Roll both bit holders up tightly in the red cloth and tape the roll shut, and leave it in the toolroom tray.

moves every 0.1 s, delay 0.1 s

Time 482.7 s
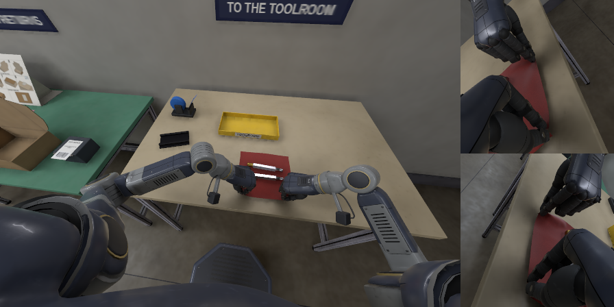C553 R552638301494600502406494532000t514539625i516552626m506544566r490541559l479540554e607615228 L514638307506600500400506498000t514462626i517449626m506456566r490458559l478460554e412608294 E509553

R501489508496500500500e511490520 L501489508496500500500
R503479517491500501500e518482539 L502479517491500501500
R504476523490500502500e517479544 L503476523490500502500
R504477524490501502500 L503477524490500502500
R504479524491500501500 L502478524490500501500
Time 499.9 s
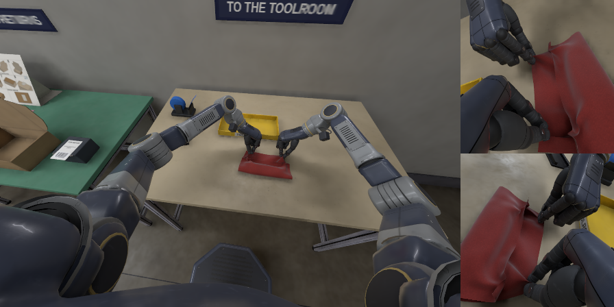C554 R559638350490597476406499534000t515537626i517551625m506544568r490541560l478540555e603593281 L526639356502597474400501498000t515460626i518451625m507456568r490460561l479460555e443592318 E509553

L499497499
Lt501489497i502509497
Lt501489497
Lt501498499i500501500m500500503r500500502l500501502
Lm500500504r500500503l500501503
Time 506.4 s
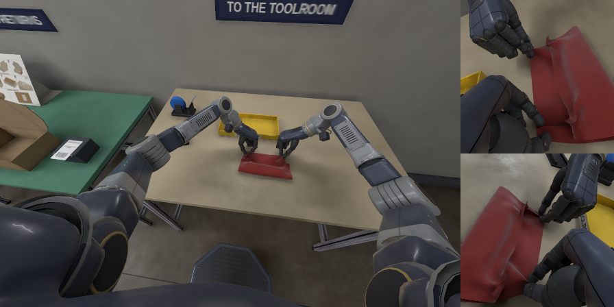C553 R559638350490597476406499534000t515537626i517551625m506544568r490541560l478540555e603593281 L522641357502597474400501498003t516467623i516442624m507456569r490460562l479461556e441593317 E509553

L500500499t500498500i500501500r499499498l500499498
Li500501500m500499498
Li500501500
L501500499t500498500i500501500r500499499
Li500501500
Li500501500
Lt499498499i500502500
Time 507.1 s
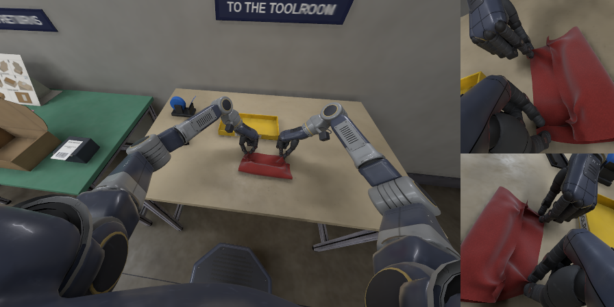C553 R559638350490597476406499534000t515537626i517551625m506544568r490541560l478540555e603593281 L523641357502597474400501498000t516465624i517444624m507455566r490459559l478459554e442593317 E509553

L500500498
hold
Lt500499500
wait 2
L499496499t500499500i500501500
L499493498
L498491498
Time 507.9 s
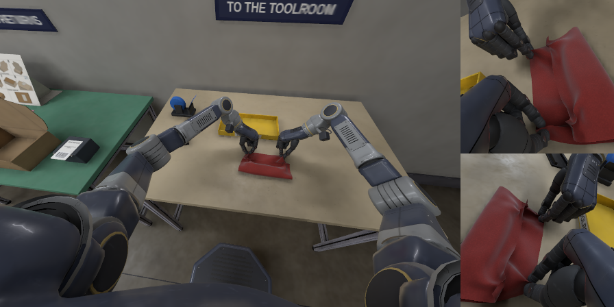C554 R559638350490597476406499534000t515537626i517551625m506544568r490541560l478540555e603593281 L523641357502597474400501498000t516463623i517446624m507455566r490458559l478459554e442593317 E509553

L498491498m500501501r500500501
L499494498l501500501
hold
Lm500500501
hold
hold
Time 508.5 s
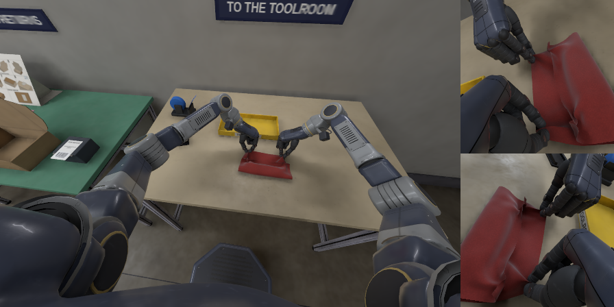C554 R559638350490597476406499534000t515537626i517551625m506544568r490541560l478540555e603593281 L522638356502597474400501498000t516462623i517447624m507456568r490458560l479459555e441592317 E509553

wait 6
R499493493508500499500 L498493494508500499500e485499498
R498487487515500498500e518507474 L497487488515500498500
R498484482518500497500e519509468 L496484482518500497500
R498485480518500497500e515511467 L496484480518500497500
R498488479518500497500e512514465 L495487479518500497500
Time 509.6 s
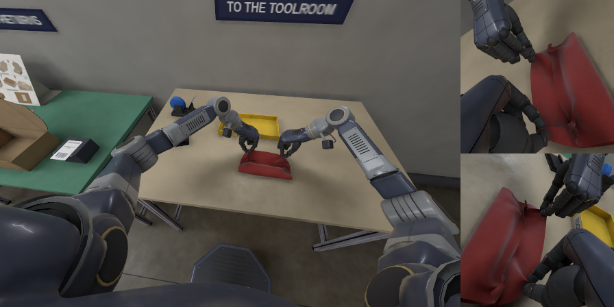C554 R559634347493600494406495533000t515537626i517551625m506544568r490541561l478540555e610596271 L522634353505600492400504498000t516462623i517447624m507456568r490458560l479459555e431593314 E509553

R497490478517500498500 L494490478517500497500
R497494477517500498500 L494494477517500497500
R497498477518500497500 L495498478518500497500
R498501479518500497500 L495501478518500497500
R498503480517500497500 L496503480517500498500i500501500
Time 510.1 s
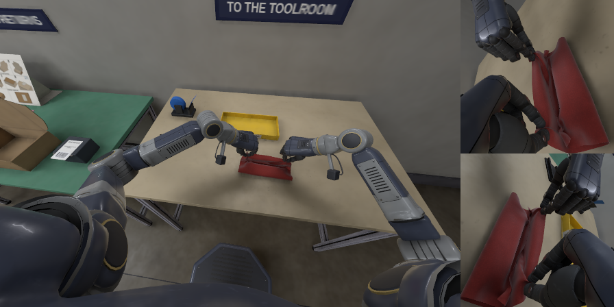C553 R558629336498596528405489531000t515537625i517551626m506544568r490541561l478540555e613606250 L519629343510596526401511500000t516462623i516446624m507456568r490458560l479459555e417598306 E509553

R497506482517500497500e483523458 L496506482517500498500
R498507484518500497500e478523456 L496508484518500498500
R498509486517499498500e472522456 L497510486518500497500i501503499
R498511487516499498500e469518459 L498511488517500497500t499501502i500501501m499500506r500501506l500502505
R497512490514500497500e474511464 L498513490515500498500t499500501i500501501
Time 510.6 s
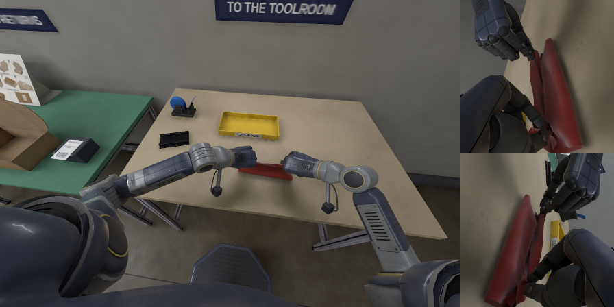C553 R557632329503581558405485526000t515537625i517551626m506544568r490541561l478540555e601619226 L518632335515581556401515504000t516462623i517447624m507456568r490458560l479459555e411610291 E509553

R498513492511500498500e487502471 L499513492512500499500t500498501i500502501r500501505l500501504
R499509495506500499500e497497483 L500508495507500499500t500495500i501505499m500500502
L500503498i501505499
Lt500495500i501505498
Lt500494500
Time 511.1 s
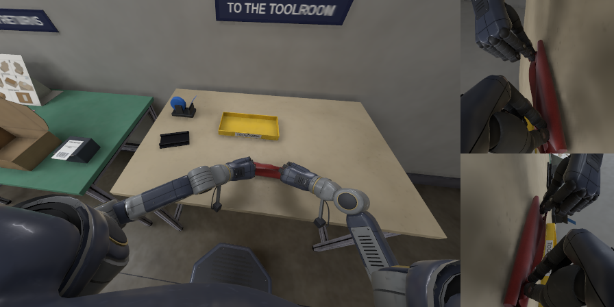C553 R556637327505570571404483523000t515537625i517551626m506544568r490541561l478540555e594621214 L518637333517570570402517507000t515461625i517449626m506457574r490460566l478461560e411618278 E509553

L500499499500500500500t500493500i500504499
Lt500493499
Rt500507498i501494498 Lt501503499i499493500
Rt500501499i500501500m500500502r500500502l501500501 L499500499t500516499i498485500
Rt500494499i499512501m500500505r500499504l501498503 Lt501513499i499485500
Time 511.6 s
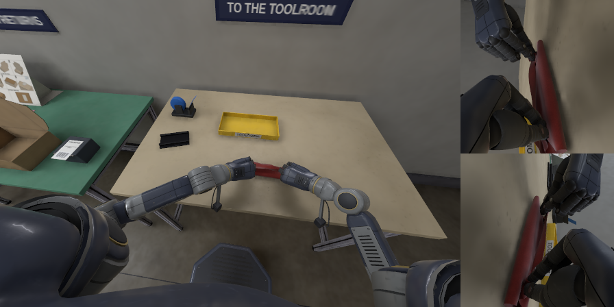C553 R556637326505570571404483523000t515537625i517551626m506544568r490541561l478540555e594621214 L518637332517570570402517507000t515460625i516445626m506457574r490460566l479461560e411618277 E509553

Rt500490499i498517501m500500505r500499505 Lt500511499i499491500
Ri499514499m500500504r500499503l500499503
Ri499506499r500500502
hold
hold
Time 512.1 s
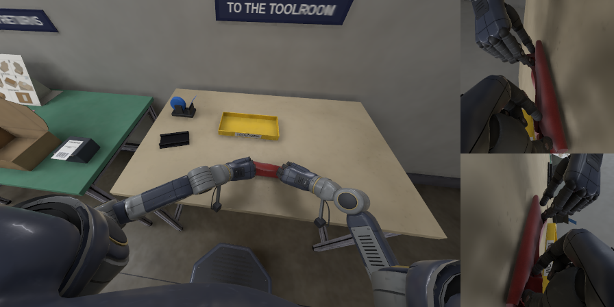C553 R556637326505570571404483523012t515528624i515567625m507544574r490540565l479539559e594621214 L518637332517570570402517507013t515473624i515434626m506456574r490460566l479461560e411618277 E509553

R499499499
Rl500500501e505497500 L500499499
R499497497 L499497497
R500495495 L498495495
R501491492499501501500 L496492493499499500500
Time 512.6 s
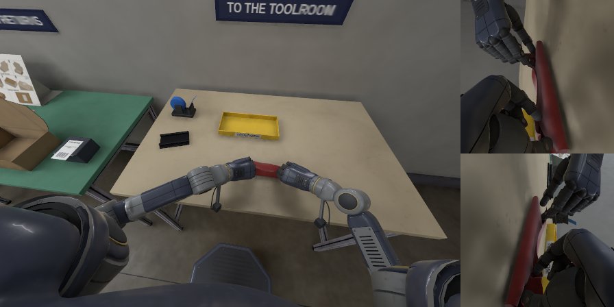C553 R556636326505570571404483523013t515527624i515567625m507544574r490540566l479539560e596620213 L517636332517570570402517507013t515473624i515434626m506456574r490460566l479461560e411618277 E509553

R503487490496502502500 L494487491496498499500
R508483489493504503500 L490483492491496499500
R512481490489506505500 L485481495486494499500
R516480491485508507500 L482480496483492498500
R518479492482509509500e524485516 L480479497481491497500
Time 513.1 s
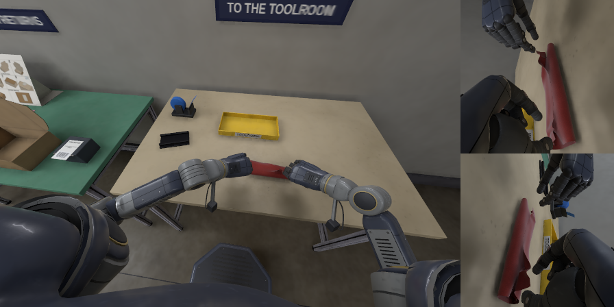C553 R561629321505580560407481533013t515527624i515567625m507544574r490540566l479539560e599618213 L512628328514580559402519497013t515473624i515434626m506456574r490460566l479461560e409616279 E509553

R520477491482510509500 L479478498481490497500
R523476490484512509500 L476476497482489497500
R525475488485513509500 L473475496483487496500
R528473486487515509500 L469474495485485495500
R530472485490517508500 L465472495487483495500
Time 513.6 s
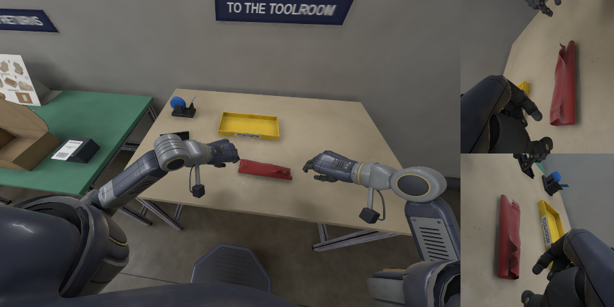C553 R573616314499595532421480558013t515527624i515567625m507544574r490540566l479539560e610609218 L499616326511594531407521470013t515473624i515434626m506456574r490460566l479461560e405612282 E509553

R532472484491519508500 L463471495488481496500
R533472483491519508500e511479486 L462471494489480496500
R534471483491519508500 L461471494490480495500
R529475485493516507500e506486492 L467476495491483496500
R515487491496509504500e501497498 L482487498495491498500
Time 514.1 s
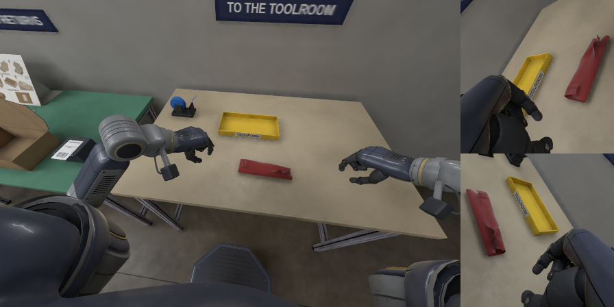C553 R591601305493598517449482584013t515527624i515567625m507544574r490540566l479539560e616598212 L479601322512598515426519436013t515473624i515434626m506456574r490460566l479461560e398607278 E509553

hold
hold
hold
R499499499
hold
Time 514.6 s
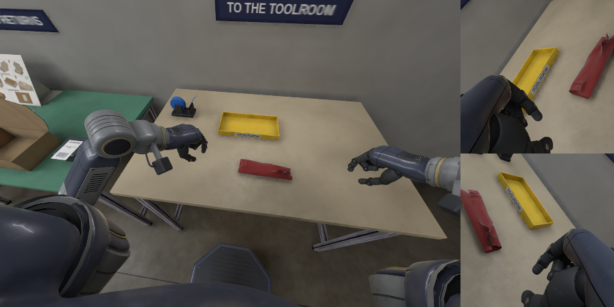C553 R593599303491598515454483587013t515527624i515567625m507544574r490540566l479539560e616598212 L476599322512598512429517432013t515473624i515434626m506456574r490460566l479461560e397605278 E509553

B500500495
B500500483
B500500468
B500500456
B500500445
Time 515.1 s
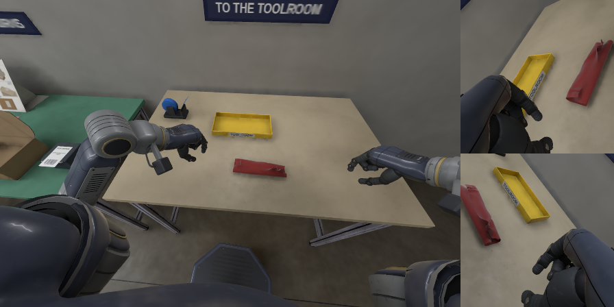C553 R593599303492598515454483587013t515527624i515567625m507544574r490540566l479539560e617597214 L476599322512598512429518432013t515473624i515434626m506456574r490460566l479461560e396605276 E509553

B501500436
B501500430
B500499428
B500499428
B501500431
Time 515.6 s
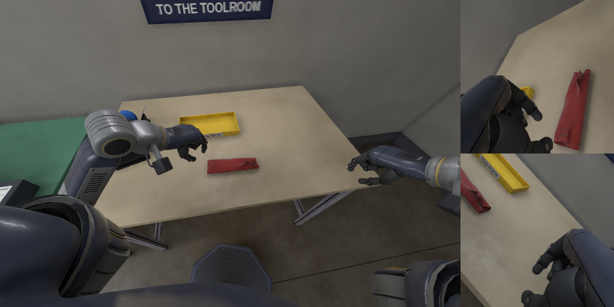C553 R593599303492598515454483587013t515527624i515567625m507544574r490540566l479539560e617597215 L476599322512598512429517432013t515473624i515434626m506456574r490460566l479461560e395605275 E509553

B501500436
B500500445
B500500456
B500500468
B500500482
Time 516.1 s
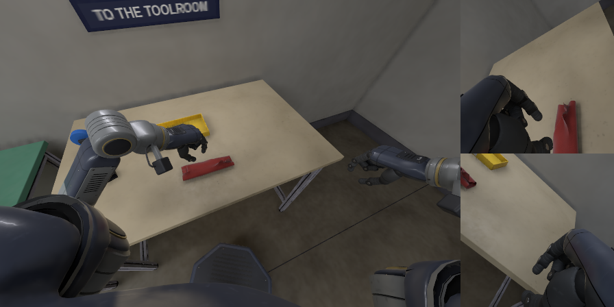C553 R593599304491598515454482587013t515527624i515567625m507544574r490540566l479539560e616598213 L476599322512598512429517432013t515473624i515434626m506456574r490460566l479461560e396605277 E509553

hold
hold
hold
hold
hold
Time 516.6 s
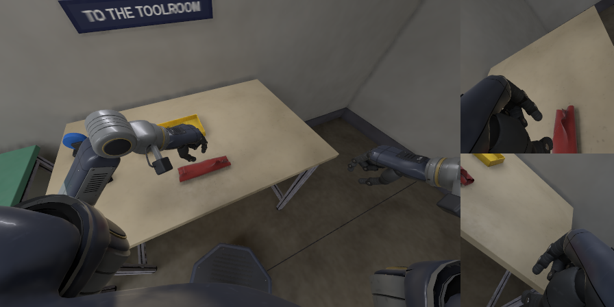C553 R593599304492598515454483587013t515527624i515567625m507544574r490540566l479539560e616598212 L476599322512598512429517432013t515473624i515434626m506456574r490460566l479461560e397605278 E509553

E502500
E517500
E545499
E577497
E599496
E603496
